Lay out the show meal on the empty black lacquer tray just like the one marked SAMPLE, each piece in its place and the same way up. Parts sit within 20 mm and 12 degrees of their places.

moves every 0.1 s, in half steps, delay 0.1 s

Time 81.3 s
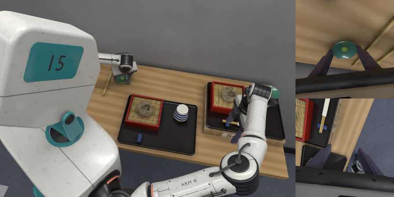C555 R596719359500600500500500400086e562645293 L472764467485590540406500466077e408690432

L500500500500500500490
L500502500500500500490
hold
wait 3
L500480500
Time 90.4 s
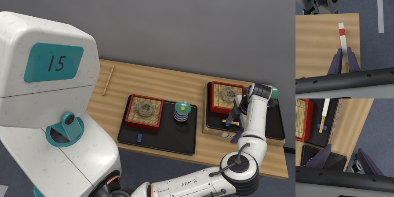C555 R596719359500600500500500400086e562646293 L405749412498593464400497498017e342665408

L620494453509460503500
L618494454507460503500
L618492454506460501500
L618492454506458499500e584542555
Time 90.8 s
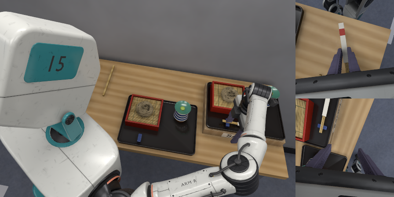C555 R596719359500600500500500400086e562645293 L432747402505595470405495468017e356676421

L618492454506458499500
L618494454504458499500
L618494454502458498500
L618492454501458496500
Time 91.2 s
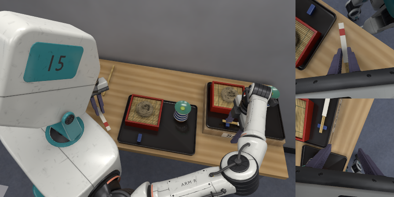C555 R596719359500600500500500400086e562645293 L458745392514596477420497440017e381686431

L618492454501458496500
L618492456501458496500
L618492456501458496500e632516490
L616492456501458494500e626510479
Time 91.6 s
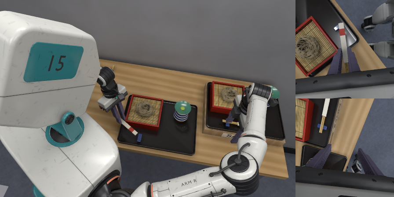C555 R596719359500600500500500400086e562645293 L485744382522596484442500418017e411692432

L616494456499458492500e616510468
L616500456497460492500
L611510459497462492500
L586538469497470494500
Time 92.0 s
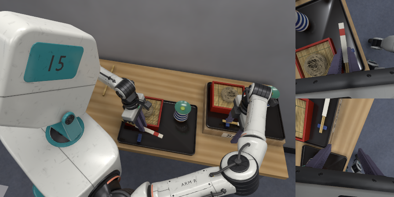C555 R596719359500600500500500400086e562645293 L511743371530595491470500405017e436694423

L554564481499480494500
L525562492499490496500
L506546501500496498500
L501526504
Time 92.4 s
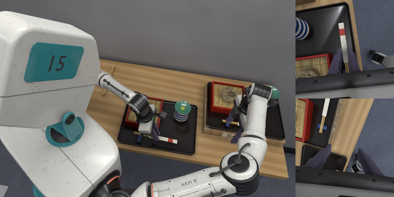C555 R596719359500600500500500400086e562645293 L521753367533594494482500402017e441699418

L498510502
hold
hold
L500512500
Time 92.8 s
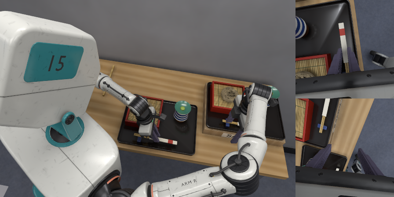C555 R596719359500600500500500400086e562645293 L521756367534594494483500402017e440701417

L500524502
L500524500
L498520500500500500515
hold
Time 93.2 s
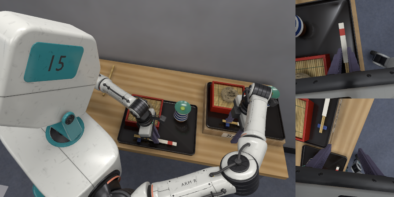C555 R596719359500600500500500400086e562645293 L521761367534594494483500402017e439703417

hold
L500502502
hold
hold
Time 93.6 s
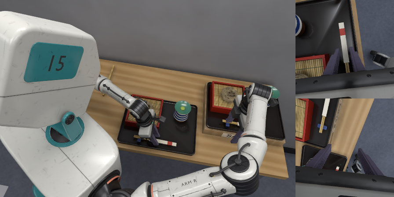C555 R596719359500600500500500400086e562645293 L521762368534594494483500402032e439704417

hold
R500500500500500500540 L500478500
R500500500500500500540 L498452500500500500540
R500500500500500500540 L491426508500500502540e507460517
R500500500500500500540 L479412520501500506540e504448524
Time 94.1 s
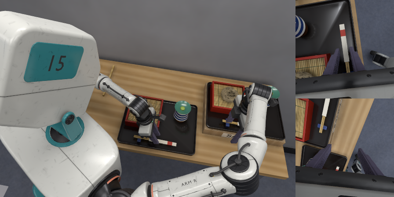C555 R596719359500600500500500400086e562645293 L520754368533594494483500402032e440699419

R500500500500500500539 L456412540502500512540
L437418557503500518540
L426424565503500520540
L420428568504500522540
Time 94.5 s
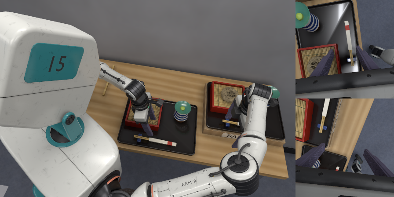C555 R596719359500600500500500400126e562646293 L510735378525597496483500402072e434687426

L419428571504500524540e455430534
L421430570504500524531e449410533
L427434563504500522500e448402527
R500500500 L436442555503500518500e448416517
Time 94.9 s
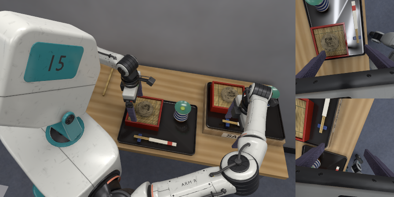C555 R596719359500600500500500400128e562645292 L494721391511599498483500402128e426675432

L451456545502500514500e459440509
L467470530500500510500e474458502
L482482515501500506500e488474500
Le500488498
